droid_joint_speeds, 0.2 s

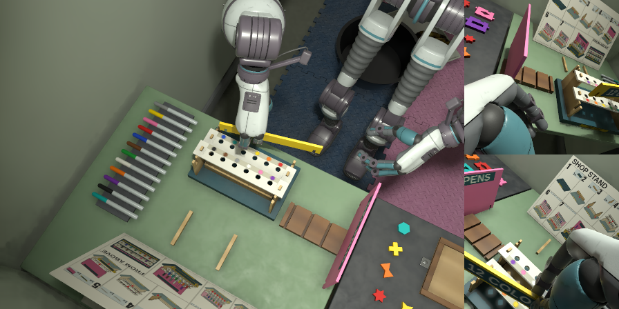R joints 29 26 -14 130 30 -100 12, 541 -163 192, -10 -2 -99, 93 36 -10, 2, tips 22 44 153, 30 67 155, 5 67 154. L joints -15 16 -1 138 42 -60 49, 376 75 112, 1 -85 -52, -93 -20 30, 40, tips 21 -28 153, 30 -88 155, 6 -88 154. Torso joints 525. Camera 927 46 1147, -30 -22 -93, -57 82 -1

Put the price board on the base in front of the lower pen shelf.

[-0.17, 0.01, 0.12, 0.00, -0.25, 0.00, 0.24, 1.00, 0.000, 0.000, 0.000, 0.000, 0.000, 0.000, 0.000, 0.000, 0.000, 0.00, 0.00, 0.00, 0.00, 0.00, 0.00, 0.00, 0.66, 0.000, 0.000, 0.000, 0.000, 0.000, 0.000, 0.000, 0.000, 0.000, 0.000]
